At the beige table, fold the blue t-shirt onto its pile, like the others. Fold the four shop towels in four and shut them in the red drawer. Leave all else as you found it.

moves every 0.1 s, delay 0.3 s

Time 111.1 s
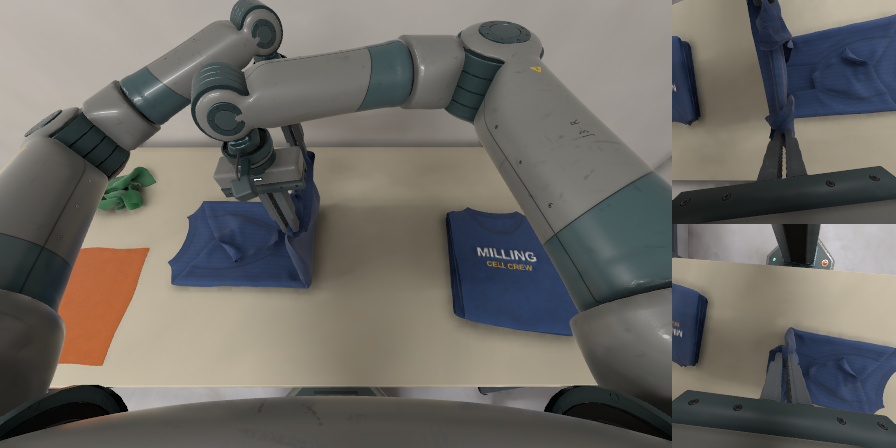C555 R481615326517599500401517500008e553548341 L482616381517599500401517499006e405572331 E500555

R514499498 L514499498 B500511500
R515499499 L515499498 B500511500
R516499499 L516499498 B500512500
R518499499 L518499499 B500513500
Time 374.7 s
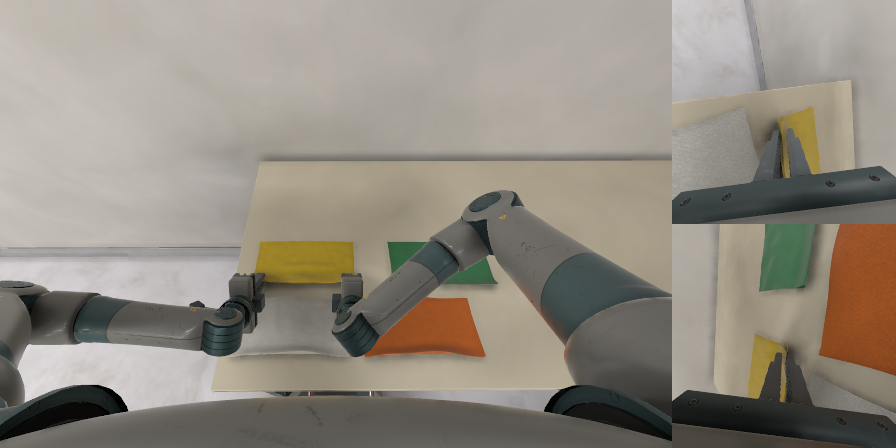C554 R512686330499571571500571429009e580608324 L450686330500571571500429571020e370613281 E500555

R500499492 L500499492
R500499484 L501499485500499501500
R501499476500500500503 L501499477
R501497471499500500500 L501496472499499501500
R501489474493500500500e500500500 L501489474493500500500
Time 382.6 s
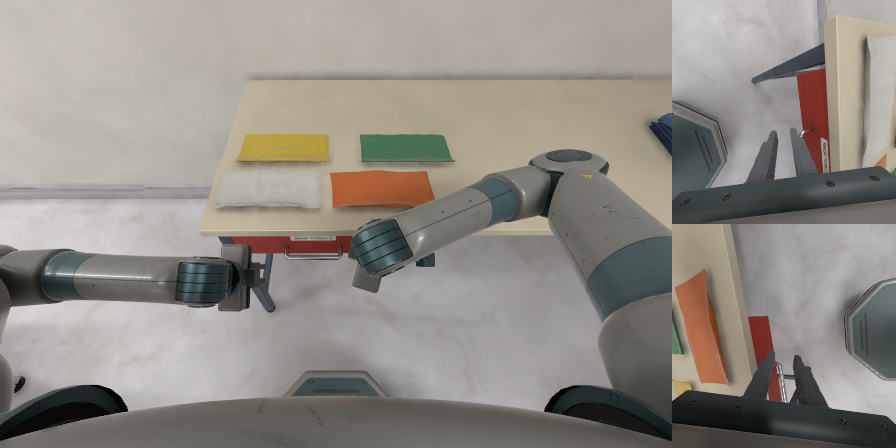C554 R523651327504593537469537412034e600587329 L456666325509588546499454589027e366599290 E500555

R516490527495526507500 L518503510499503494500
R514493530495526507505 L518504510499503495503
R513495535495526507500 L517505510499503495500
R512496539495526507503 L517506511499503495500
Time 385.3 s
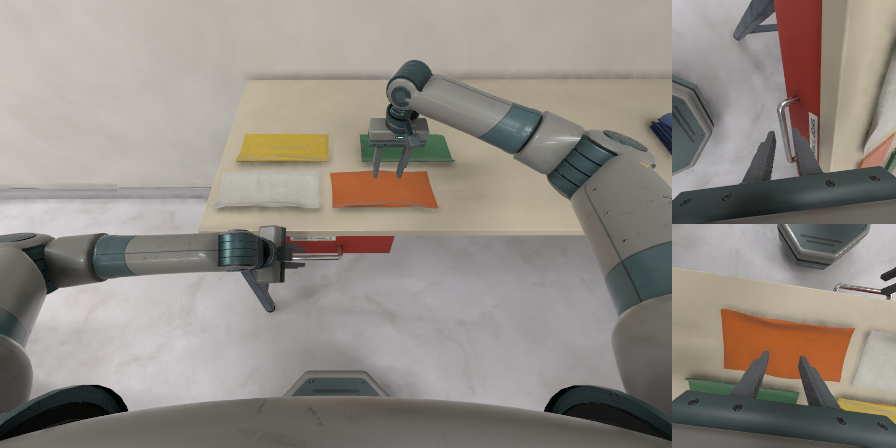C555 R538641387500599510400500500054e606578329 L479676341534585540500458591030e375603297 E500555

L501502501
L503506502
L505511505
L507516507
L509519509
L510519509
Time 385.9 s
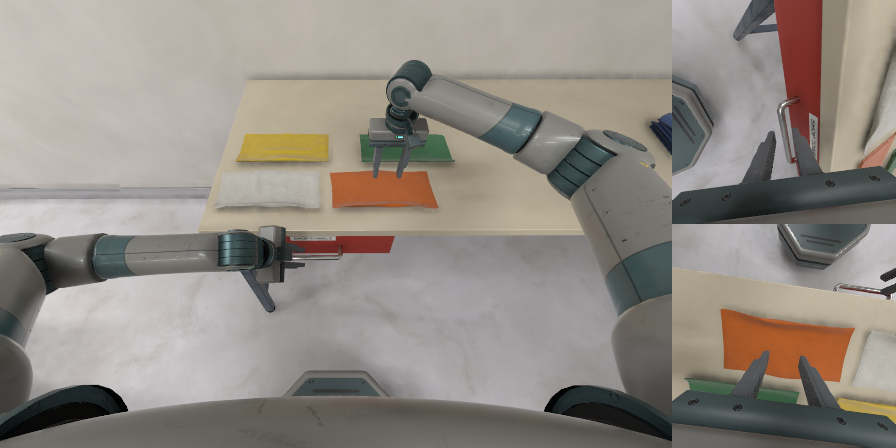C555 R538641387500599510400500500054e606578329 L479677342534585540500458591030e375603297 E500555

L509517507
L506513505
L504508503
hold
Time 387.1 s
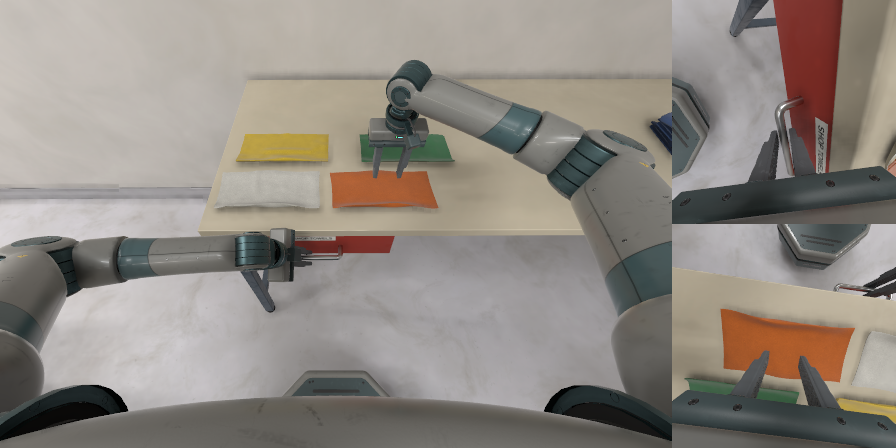C555 R538641387500599510400500500054e606579329 L483686346534585540500458591020e380608298 E500555

L500500499500500500495
hold
L500500499500500500493
hold
hold
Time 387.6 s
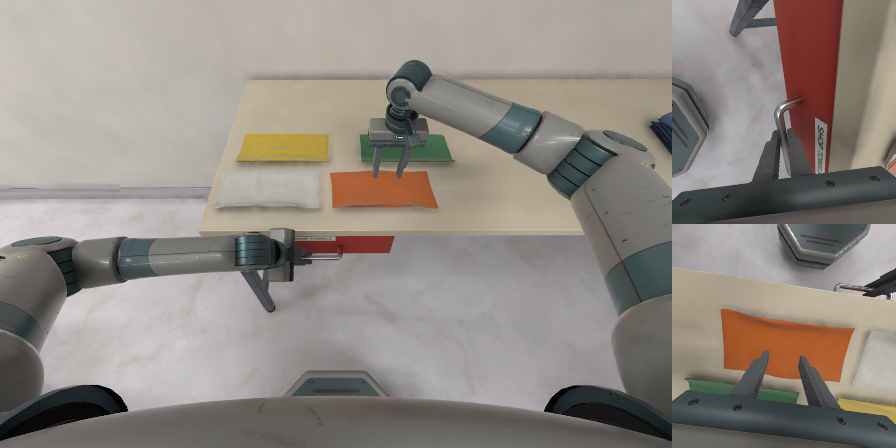C555 R538641387500599510400500500054e606579329 L483686346534585540500458591014e380608298 E500555

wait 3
L500500498
L500500496
L500500494
L500500492
L500500491
L500500491
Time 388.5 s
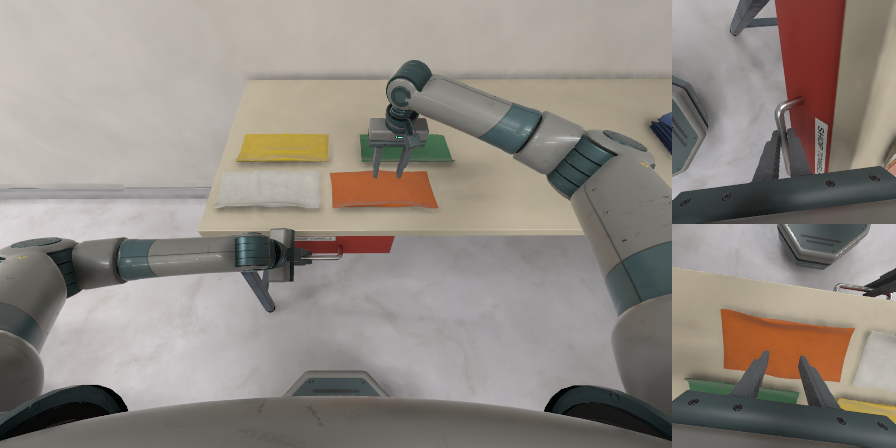C555 R538641387500599510400500500054e606579329 L483686346534585540499458591014e380608298 E500555

L500500491
L500500491
L500500492
hold
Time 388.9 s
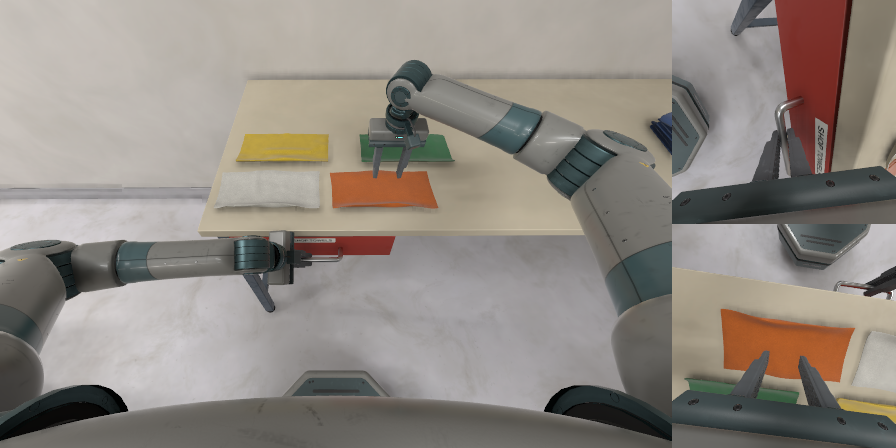C555 R538641387500599510400500500054e606578329 L483686344534585540499457590014e379609297 E500555

hold
hold
hold
L500500494
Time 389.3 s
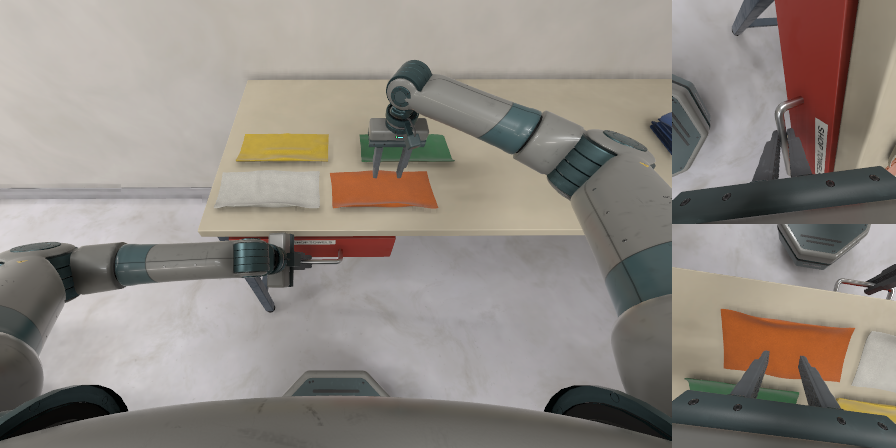C555 R538641387500599510400500500054e606578329 L483686343534585540499457590014e379610296 E500555

L500500490
R500499499 L500500483
L500500477
L499500471
L499499466
L499499462e495505489
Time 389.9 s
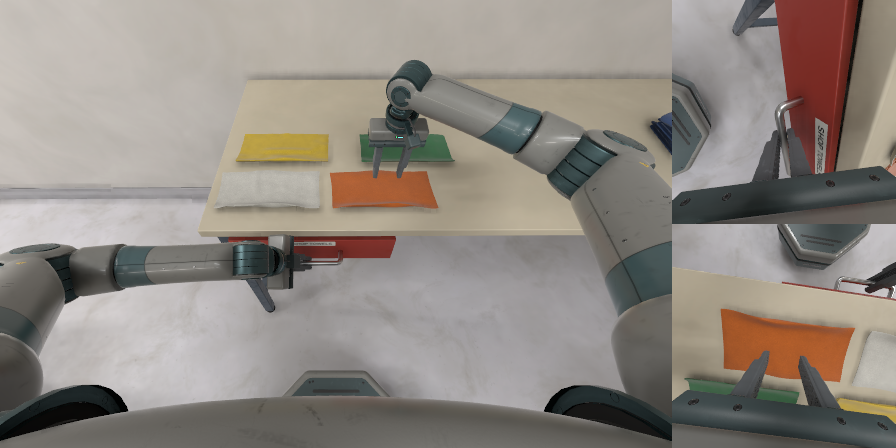C555 R538641387500599510400500500054e606578329 L483686341534585541499457590014e379610295 E500555

L499499461
L499499461
L499499461
L498499460
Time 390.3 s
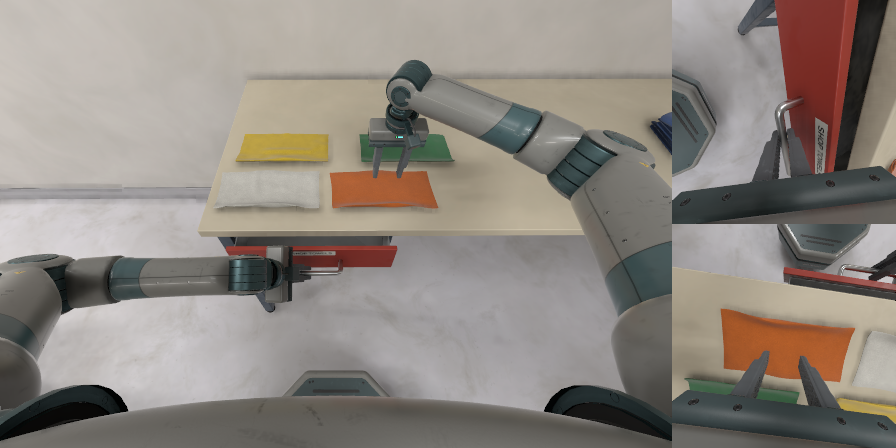C555 R538641387500599510400500500054e606578329 L482686333534585541499457590014e377612291 E500555

L498499460
L498499460
L498499461
L498499461
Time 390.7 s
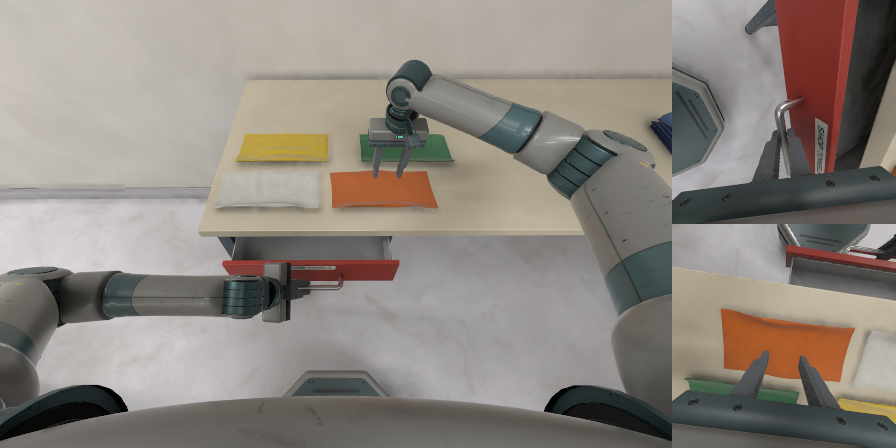C555 R538641387500599510400500500054e606578329 L483686322534585541499457590014e376615287 E500555

L497499461
L497499464e497506487
L497499467
L497499474
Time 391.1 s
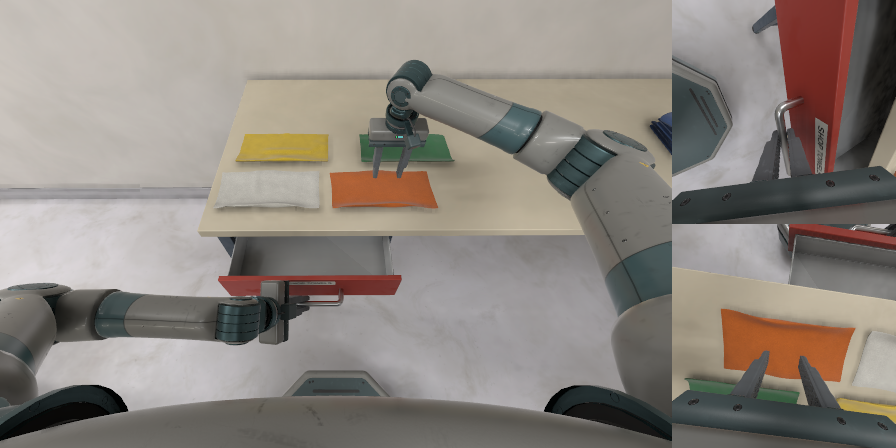C555 R538641387500599510400500500054e606578329 L483686311534585541499457590014e375619281 E500555

L497499480
L497499487
hold
hold
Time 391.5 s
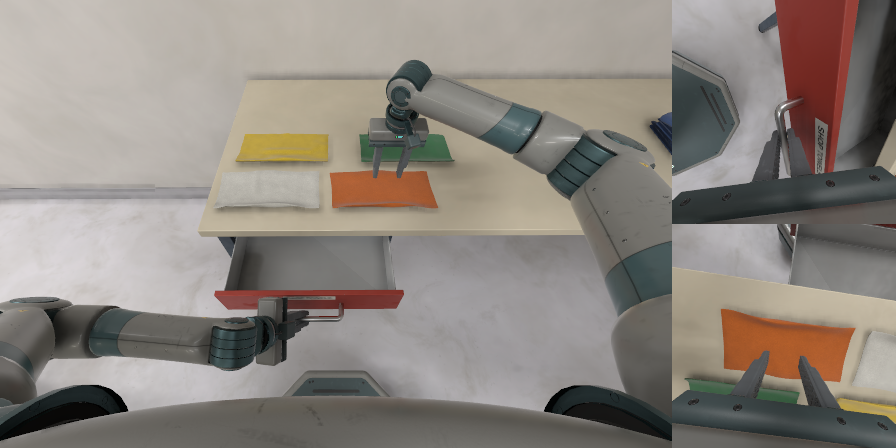C555 R538641387500599510400500500054e606579329 L483686301534585541499457590014e375622276 E500555

hold
hold
L497499495
L497499493
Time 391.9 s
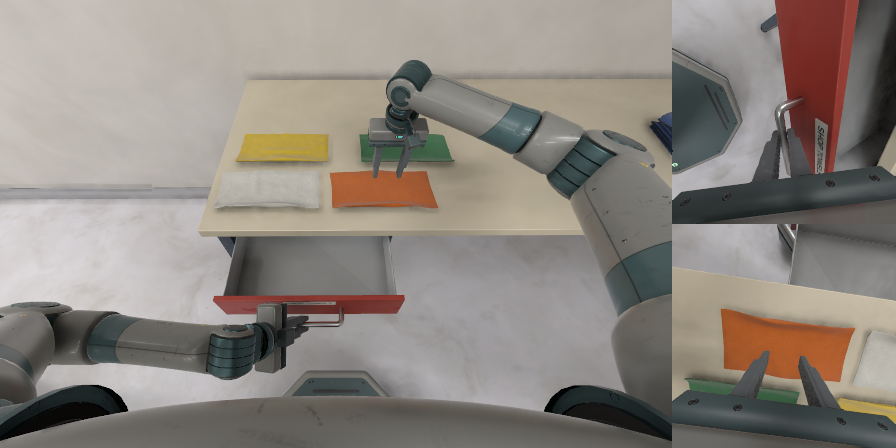C555 R538641387500599510400500500054e606579329 L483686299535585540499457590014e375623275 E500555

L497499491
L497499490
L497499490
L497499489
L497499489
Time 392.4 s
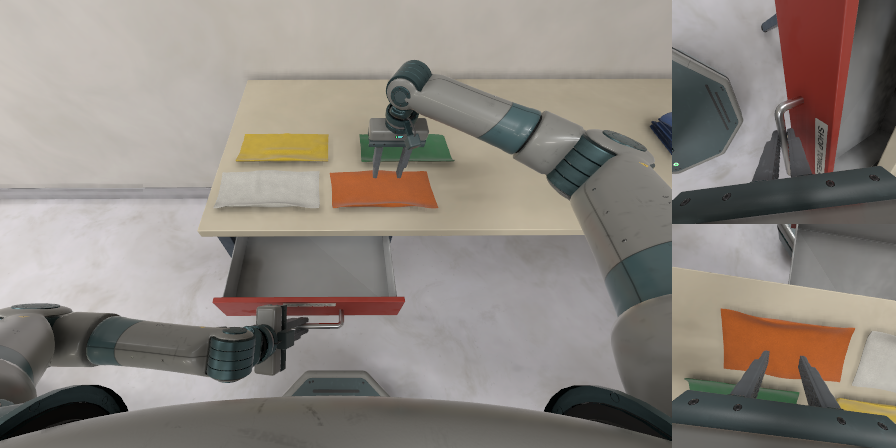C555 R538641387500599510400500500054e606579329 L483686298535585540499457590014e375623275 E500555

L498499489
L498499489
L498499489
L498499489
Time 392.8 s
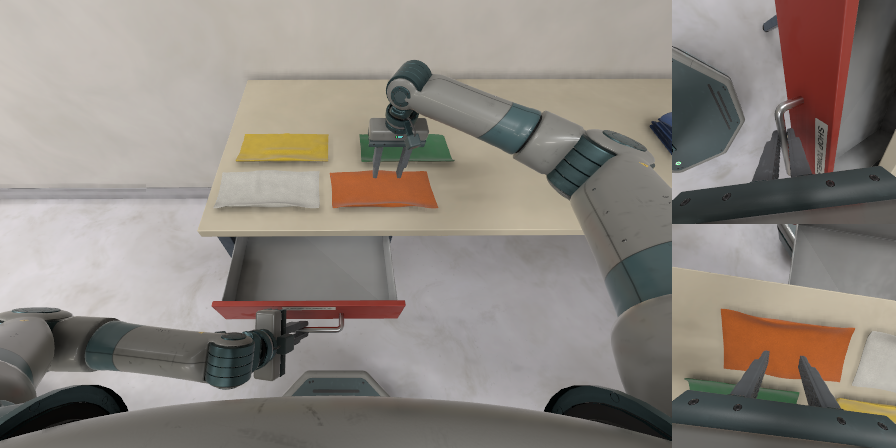C555 R538641387500599510400500500054e606579329 L483686295535585540499457590014e375624273 E500555

L498499489
L498499489
L498499489
L498499488
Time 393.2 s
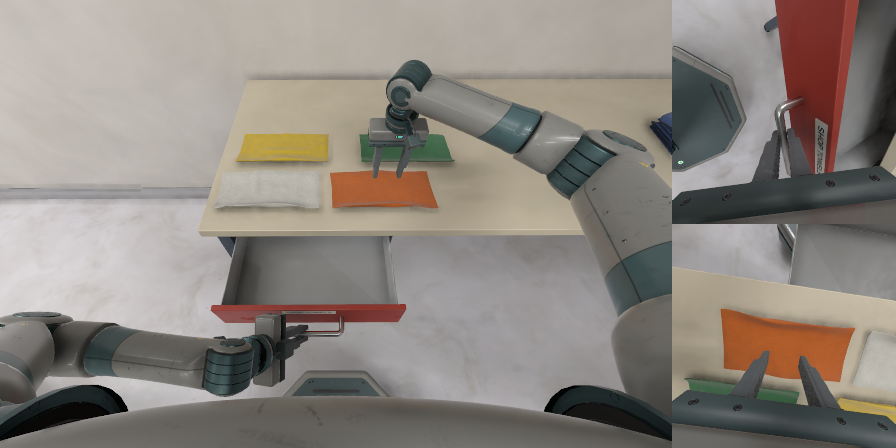C555 R538641387500599510400500500054e606579329 L483686293535585540499457590014e375625272 E500555

L498499488
L498499489
L498499489
L498499489
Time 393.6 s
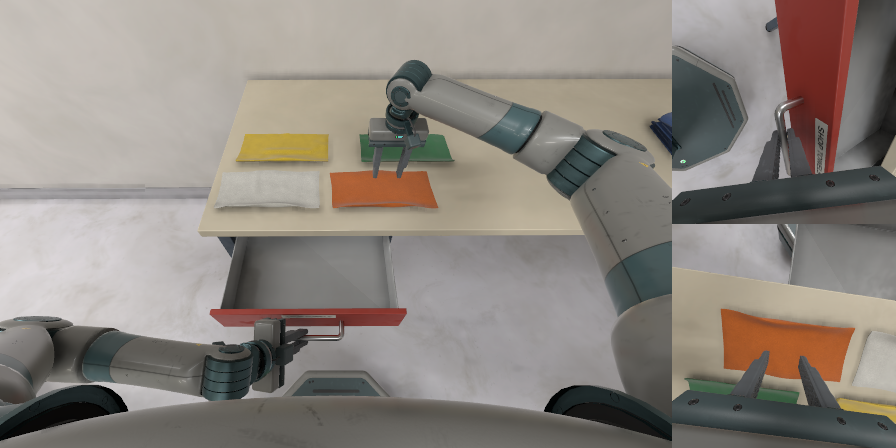C555 R538641387500599510400500500054e606579329 L483686290535585540499457590014e375625270 E500555

L498499489
L498499489
L498499489
L498499489
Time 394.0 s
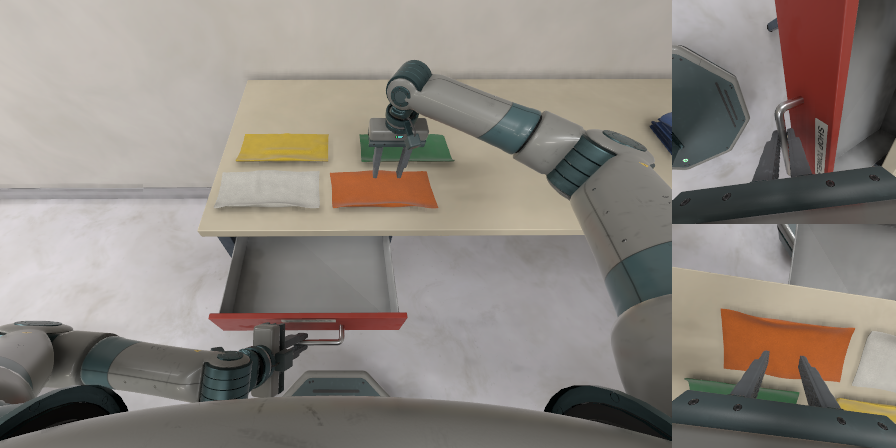C555 R538641387500599510400500500054e606579329 L483686288535585540499457590014e376626268 E500555

L498499488e500500500
L498499488
L498499488
L498499489
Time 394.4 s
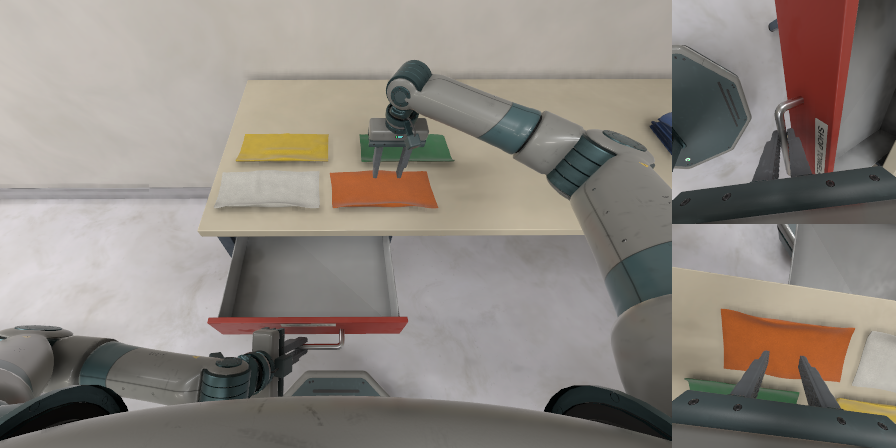C554 R538641387500599510400500500054e606579329 L483686285534585540499457590014e376627267 E500555

L498499489
L498499489
L498499489
L498499488
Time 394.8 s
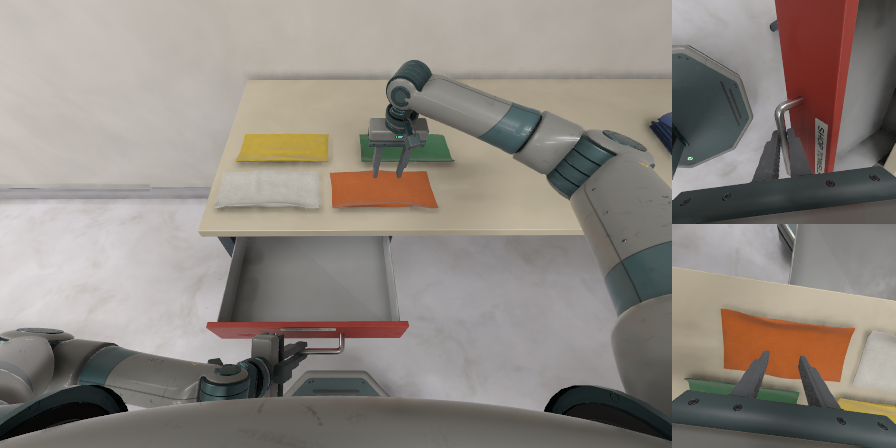C554 R538641387500599510400500500054e606579329 L483686283534585540499457590014e376628266 E500555

L498499488
L498499488
L498499488
L498499489
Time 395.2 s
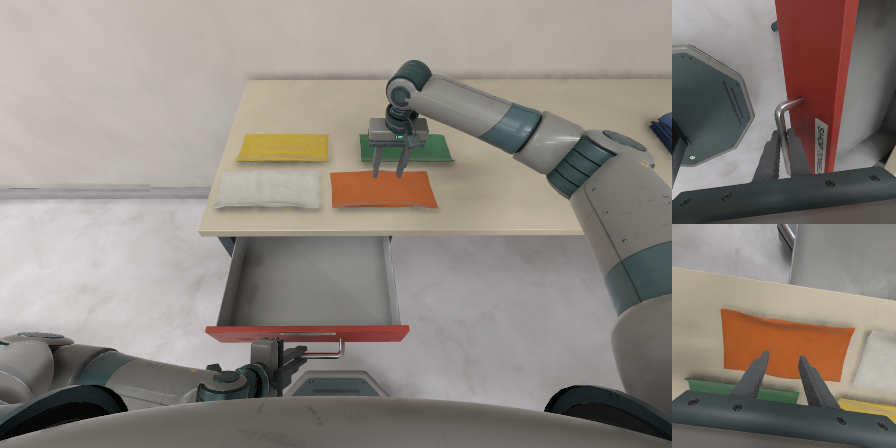C554 R538641387500599510400500500054e606579329 L483686280534585540499457590014e376629264 E500555

L498499489
L498499489
L498499489
L498499488
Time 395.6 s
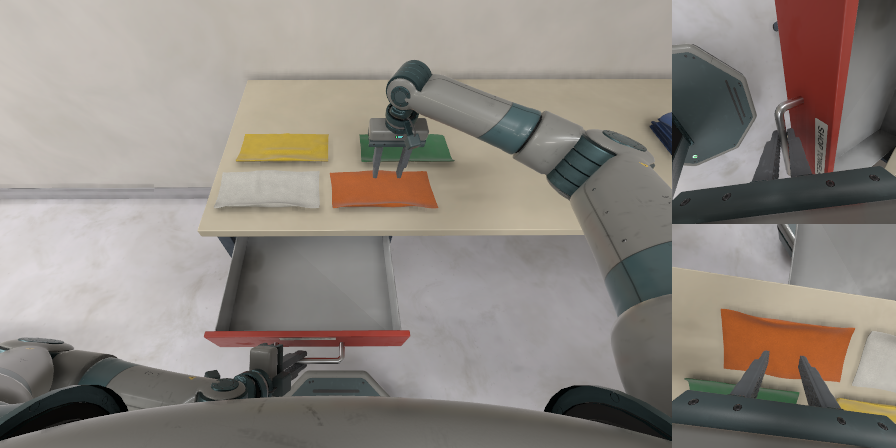C554 R538641387500599510400500500054e606579329 L483686278534585540499457590014e376629262 E500555

L498499488
L498499488
L498499489
L498499489
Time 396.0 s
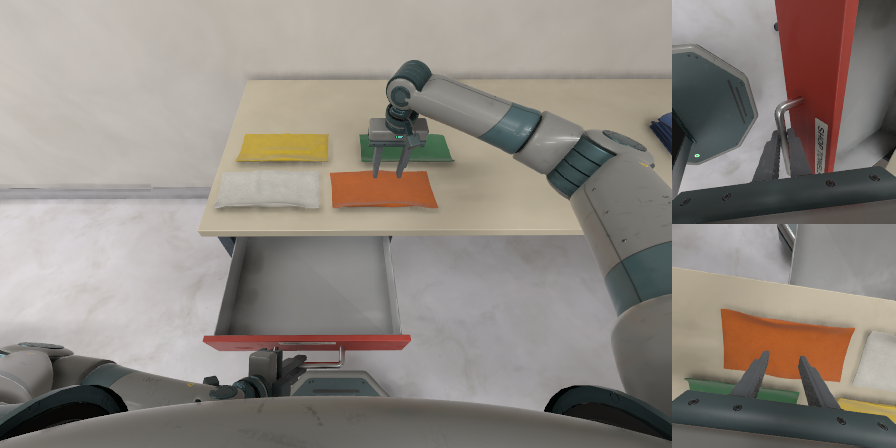C554 R538641387500599510400500500054e606579329 L483686275534585540499457590014e376630260 E500555

L498499489
L498499489
L498499489
L498499489
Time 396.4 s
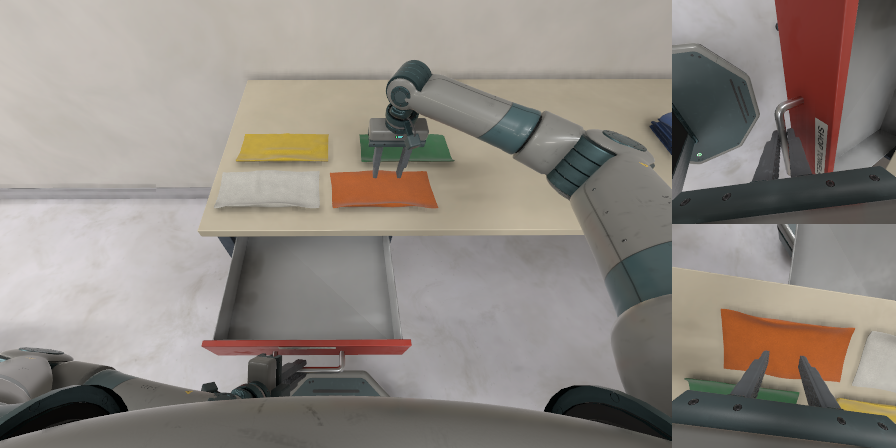C554 R538641387500599510400500500054e606579329 L483686273534585540499457590014e376631258 E500555

L498499489
L498499488
L498499488e500500500
L498499488
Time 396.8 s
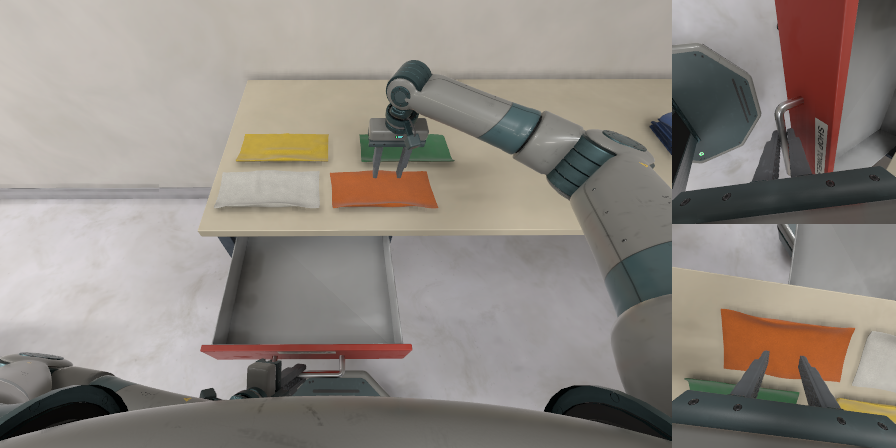C554 R538641387500599510400500500054e606579329 L483686270534585540499457590014e377632257 E500555

L498499489
L498499490
L498499489
L498499489
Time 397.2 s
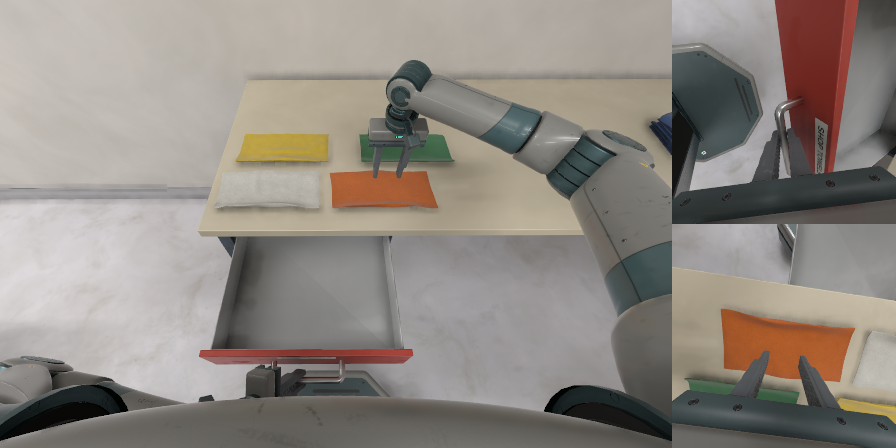C554 R538641387500599510400500500054e606579329 L483686268534585540499457590014e377632255 E500555

L498499489
L498499489
L498499489
L498499490
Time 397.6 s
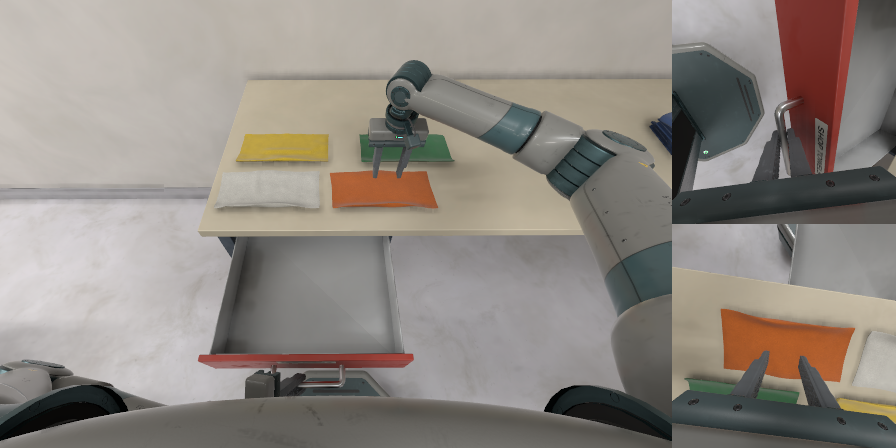C554 R538641387500599510400500500054e606579329 L483686265534585540499457590014e377633254 E500555

hold
hold
hold
hold
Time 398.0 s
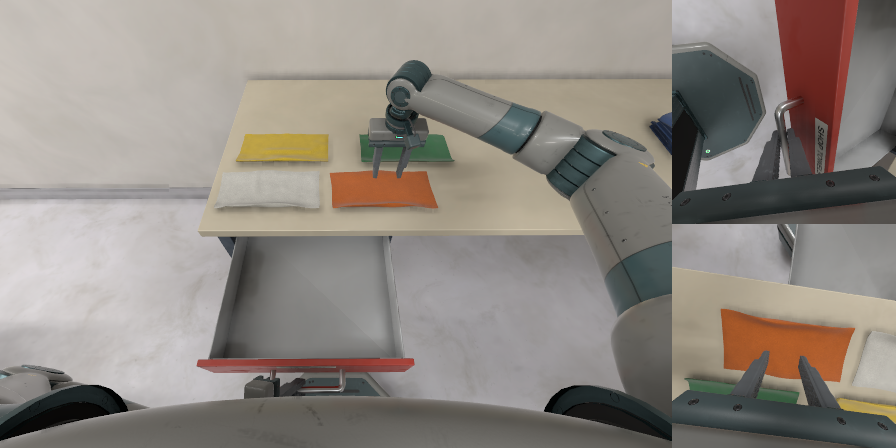C554 R538641387500599510400500500054e606579329 L483686263534585540499457590014e377633252 E500555

hold
L498499494
L498499492
L498499490
L498499489
L498499489
L498499487
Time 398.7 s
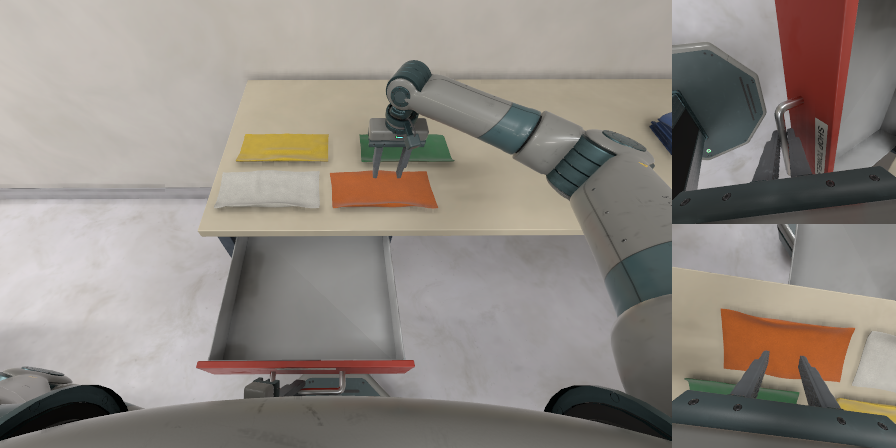C554 R538641387500599510400500500054e606579329 L483686262534585540499457590014e377633251 E500555

L500499499500500500500
L499499499499501500500
hold
hold
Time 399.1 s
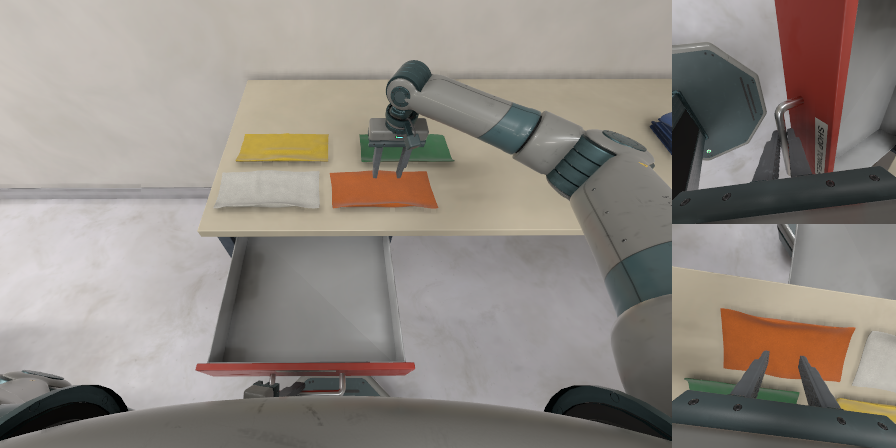C555 R538641387500599510400500500054e606579329 L483686261534585541499457590014e377634249 E500555

hold
hold
L500499499500500500500
hold
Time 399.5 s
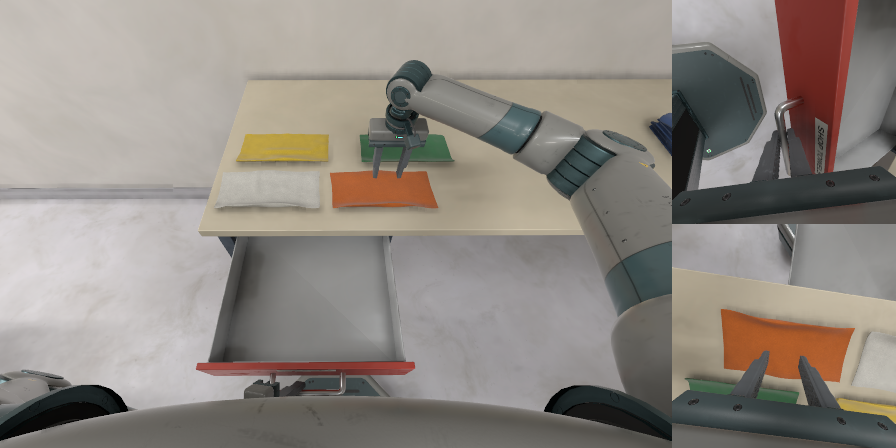C554 R538641388500599510400500500054e606579329 L483686262534585541499457590014e377634250 E500555

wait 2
L500499500500500500510
hold
L500499500500500500512
hold
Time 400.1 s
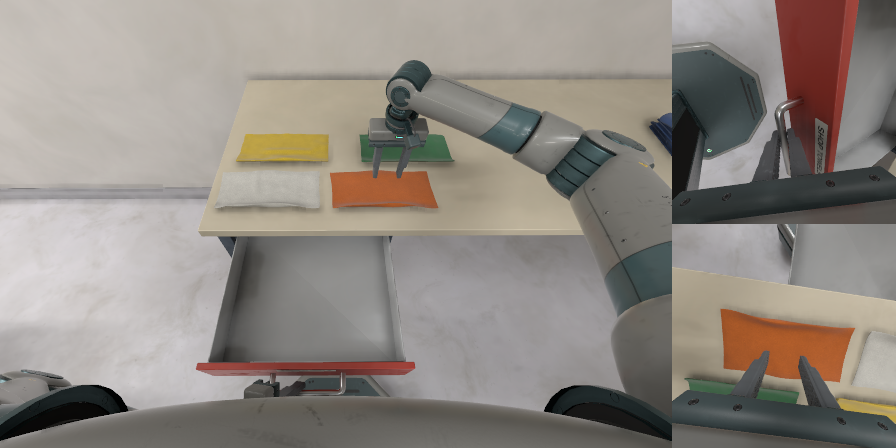C554 R538641388500599510400500500054e606579329 L483686262535585540499457590014e377634250 E500555

L500500499
L500499498500501499500
L499498497500502498500
L498495495500504495500
L499493494500506492500
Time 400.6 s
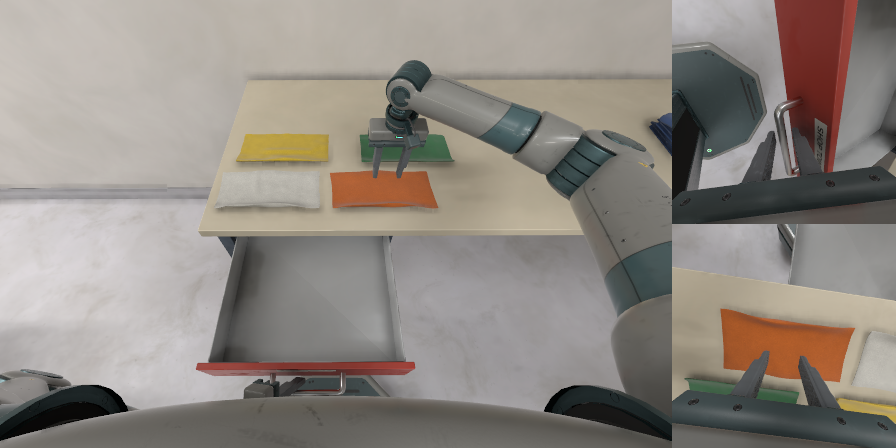C554 R538641388500599510400500500054e606579329 L483686262535585540499457590030e377634250 E500555

L500490493500507488500
L501487493499508485500
L501483494499509482500
L501480496499509481500
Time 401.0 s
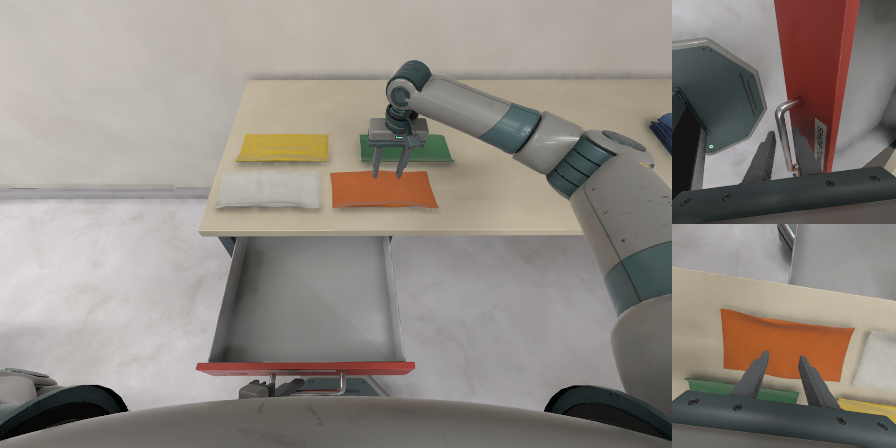C554 R538641388500599510400500500054e606579329 L483684261541583539500457591030e374631250 E500555

L501477497499510479500
L502473498499510478500
L502468499498511476500
L502464500497511476500
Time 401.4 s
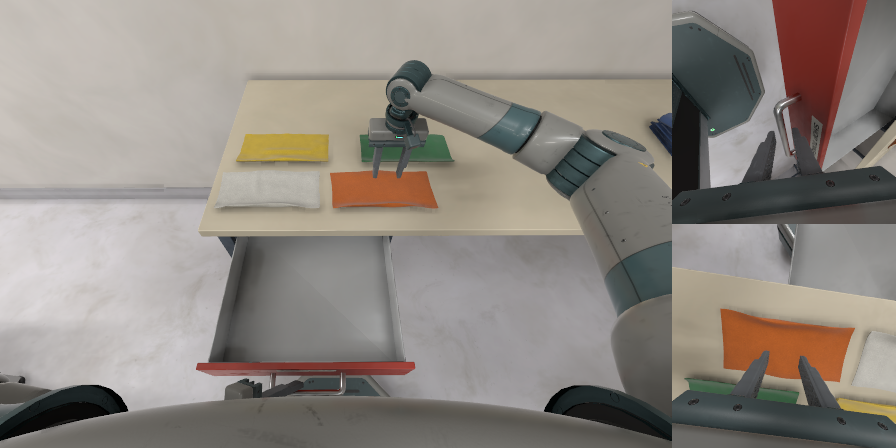C554 R538641388500599510400500500054e606579329 L483680259558574534500458591030e363620250 E500555

L501463501496510477500
L501465502495509480500
L501471505493507486500
L501479512492504492500
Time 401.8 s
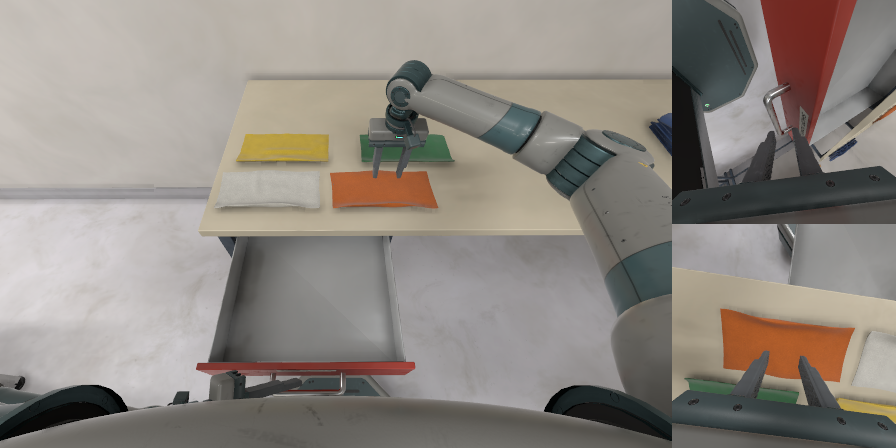C554 R538641388500599510400500500054e606579329 L484670260577558525500460592030e353606250 E500555

L501486524490501497500
L501491538487499501500e502482547
L501494551485498504503e506479558
L500495559484497506500e510475564
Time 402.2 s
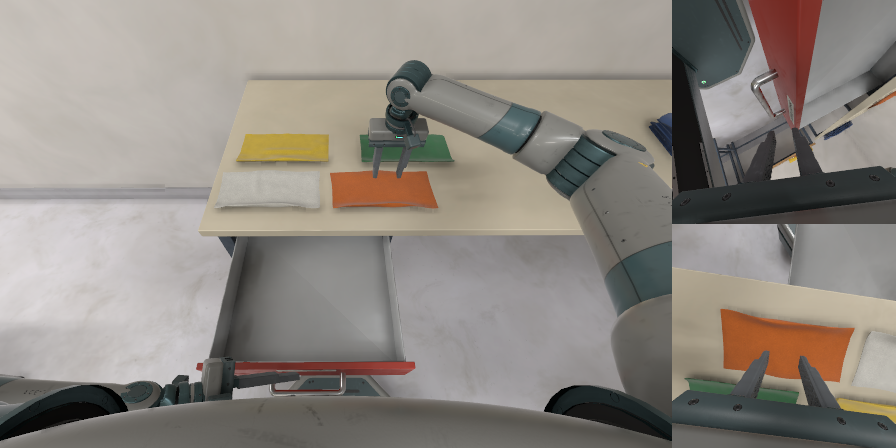C554 R538641388500599510400500500054e606579330 L484662262586548516501466594030e348597250 E500555

L500495562484497507500e512472565
L500494561486496507500e514468564
L499492558487494508503
L497490555489492509500
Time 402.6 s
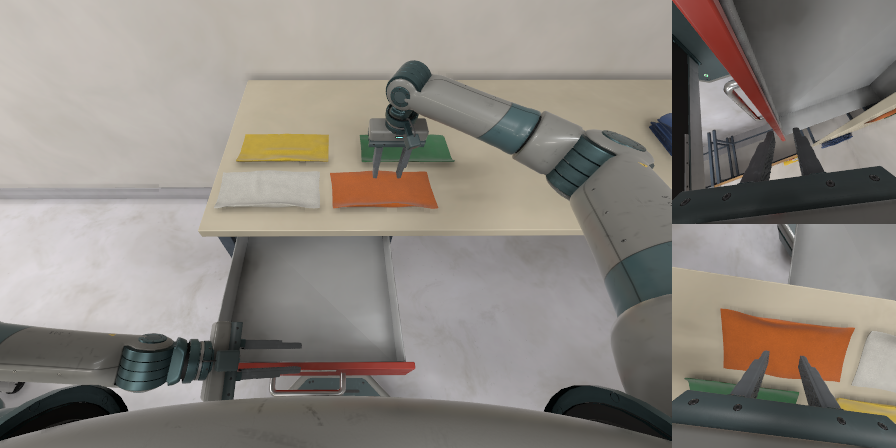C554 R538641388500599510400500500054e606579329 L484661277584553510499481598033e350592265 E500555

L495489553491490511500
L492488550493488512500
L490487549494486513504
L488486548495483514500
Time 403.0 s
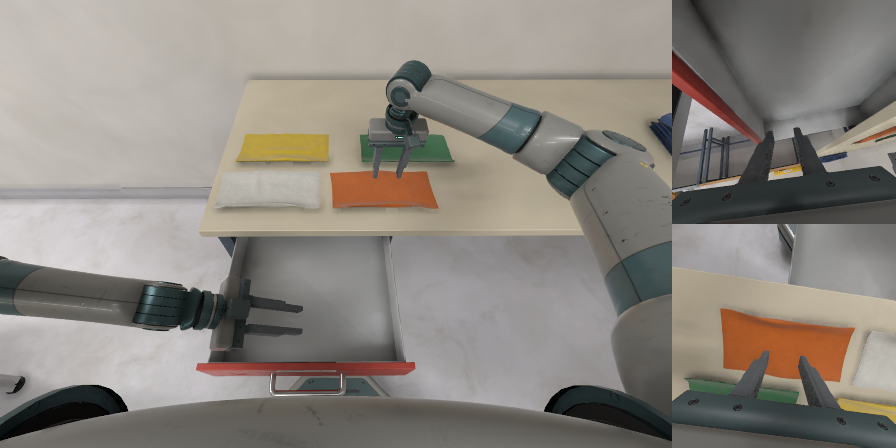C555 R538641387500599510400500500054e606579329 L483658295579560508494495600036e353582282 E500555

L487485547495482514500
L485485546495480515500
L485485546495480514504e512480524
L485485545495479514500e514480526
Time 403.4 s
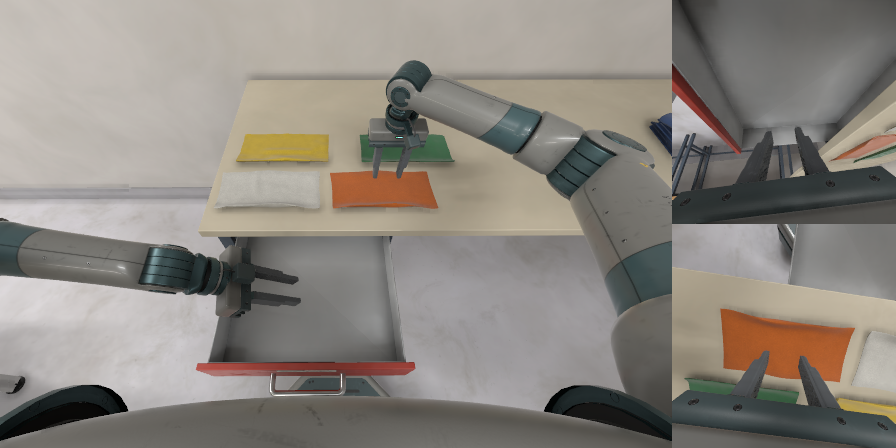C555 R538641387500599510400500500054e606579329 L480655310569571514480500598040e356574291 E500555

L485486545495479513500e516481526
L485487544495480512500e518480526
L486489543495480510500
L487490541495481509500
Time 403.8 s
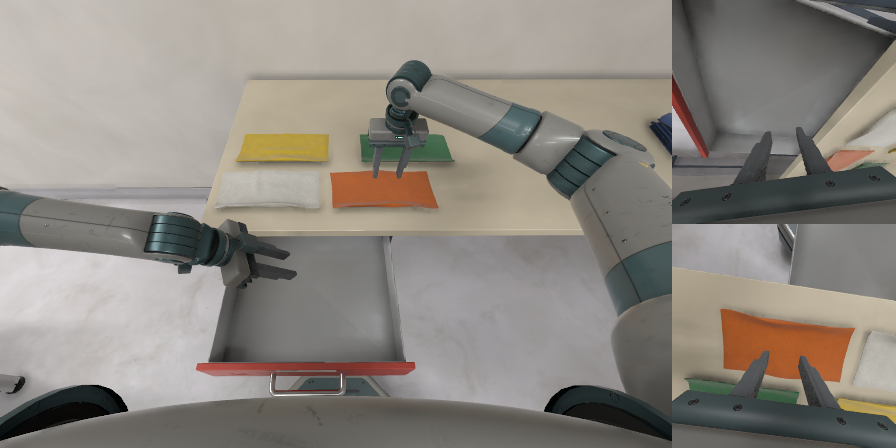C555 R538641387500599510400500500054e606579329 L475650324554581523459501591044e359568298 E500555

L488491541494481508503
L489492540494481507500
L489492540494481507500
L489492540494481507500e519485521
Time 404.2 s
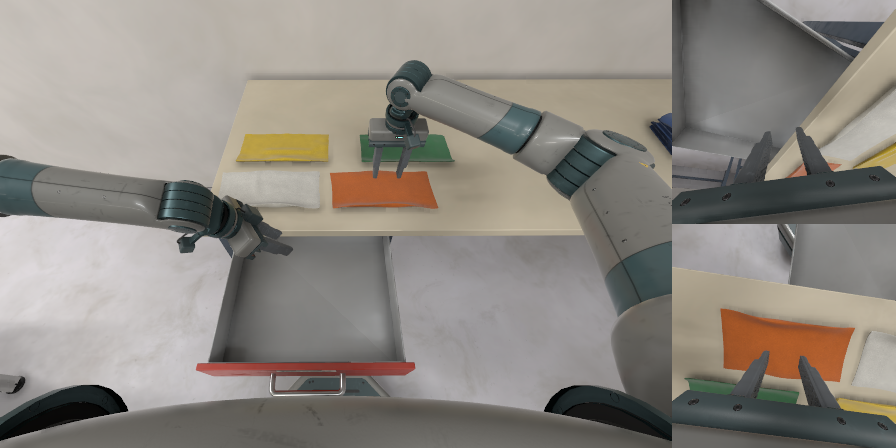C555 R538641387500599510400500500054e606579329 L471647338540588528441501581044e364563305 E500555

L489492539493481506500e521484521
L489492539493481506500
L489493538493481506503
L489493537493480505500
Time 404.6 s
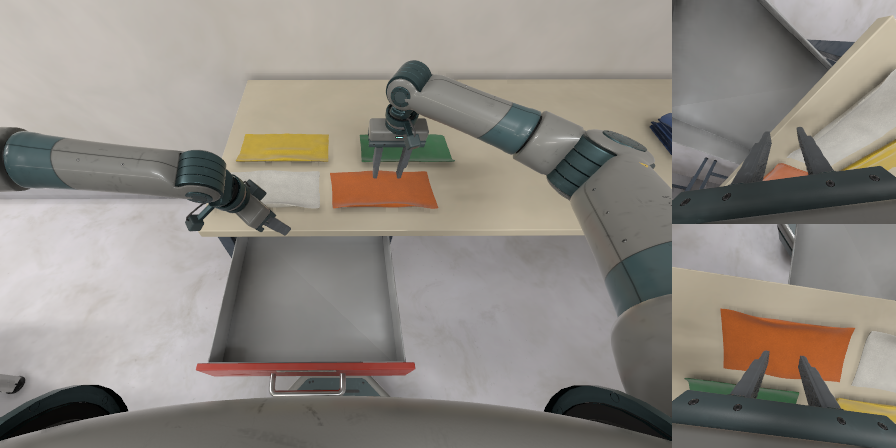C555 R538641387500599510400500500054e606579329 L467645350528592528426502568047e369559311 E500555

L489493536493480505500
L489494536493480505500
L489494536492480505500
L490494535492480504500e525493518
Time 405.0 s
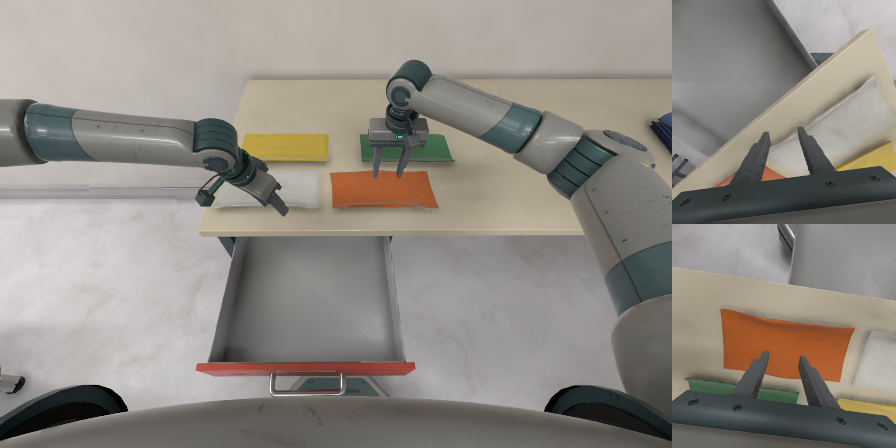C555 R538640387500599510400500500054e606578329 L463643362517595525414502551050e375554316 E500555

L490495534493479504503e525495517
L490495533493479503500e525494517
L490496532493480503500e524497515
L491496529494481502500
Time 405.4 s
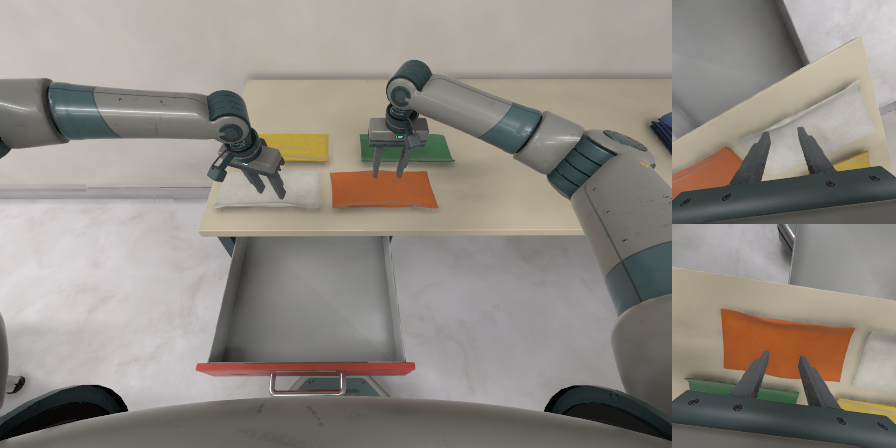C555 R538640387500599510400500500054e606578329 L460642373508598519405501532051e382552321 E500555

L493497524495484502500
L494498518497487502500
L496498512498491501500
hold
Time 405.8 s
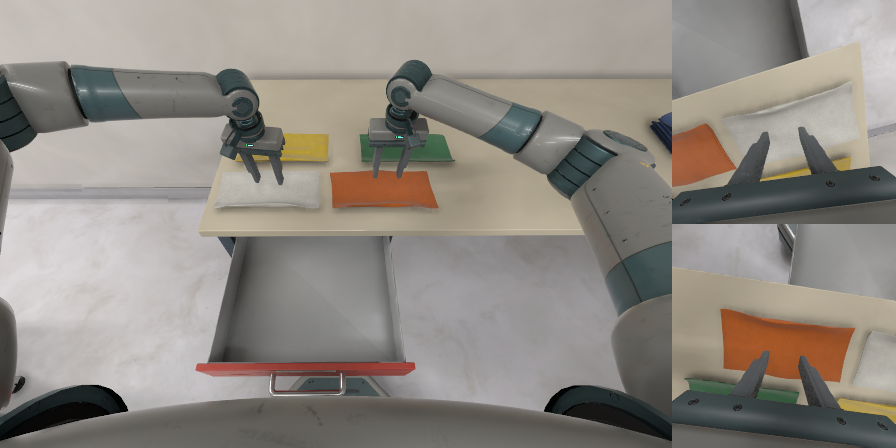C555 R538641387500599510400500500054e606578329 L457641383502599513401500511053e389551326 E500555

hold
hold
hold
R500504500499500500500
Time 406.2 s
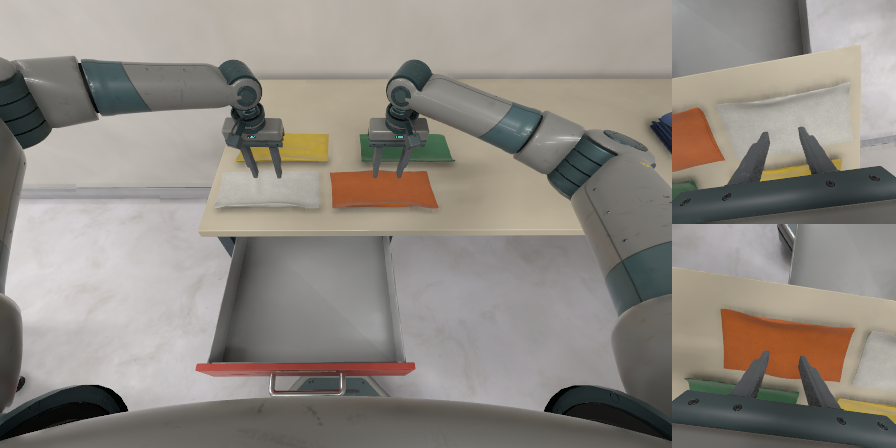C555 R538640387500599510400500500054e606578329 L455641387499600510400499501053e392551328 E500555

R500510501498499500503
R500519502496499500500
R500527504495498500504
R500532505494498500500
R500533505494498500500
